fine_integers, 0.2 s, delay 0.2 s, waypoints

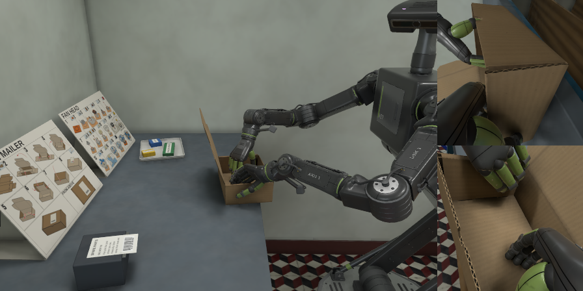R 560 -76 22, -16 -4 -99, 67 73 -14, 49, tips 15 14 124, 22 79 125, 4 78 125, -13 80 122, -28 82 109. L 597 104 41, 75 12 -65, -17 99 -1, 15, tips 16 -34 123, 22 -66 125, 5 -63 125, -13 -61 121, -28 -62 109. Base. Camera 610 1115 605, 5 -93 -36, -100 -4 -2
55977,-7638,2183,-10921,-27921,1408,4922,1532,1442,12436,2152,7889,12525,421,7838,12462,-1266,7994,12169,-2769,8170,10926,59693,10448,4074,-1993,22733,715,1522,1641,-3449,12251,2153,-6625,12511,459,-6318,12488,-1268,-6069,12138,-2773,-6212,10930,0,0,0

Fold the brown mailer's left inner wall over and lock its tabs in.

55637,-7926,833,-10806,-27682,1870,5944,1541,1468,12436,2133,7957,12530,221,9838,12862,-1265,8069,12171,-2750,8145,10947,59895,10488,4322,-2010,22694,735,100,1860,-6439,10870,2045,-4440,11710,460,-4836,11995,-1176,-5418,11958,-2777,-5906,10930,40,-3,-1
